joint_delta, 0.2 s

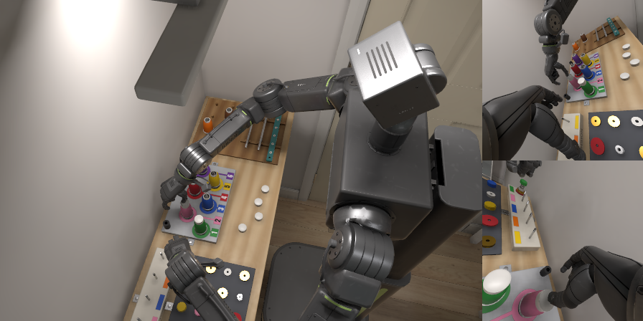R joints 53 22 -76 81 43 -49 23, 555 3 118, -1 -1 -100, 77 64 -1, 25, tips 13 13 104, 12 65 106, 5 37 62, -8 34 55, -18 33 50. L joints 17 47 -26 115 63 -69 -19, 452 189 196, 0 0 -100, -57 82 0, 81, tips 13 10 103, 18 -89 104, 3 -89 105, -11 -90 102, -24 -88 86. Torso joints 819. Base. Camera 236 504 1201, 12 -54 -83, -98 -21 0

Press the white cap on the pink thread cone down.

R497490487473499525498500t500500500i500501500m500500500r500500499l500500500 L502499500498501498500500 T499 B500500500
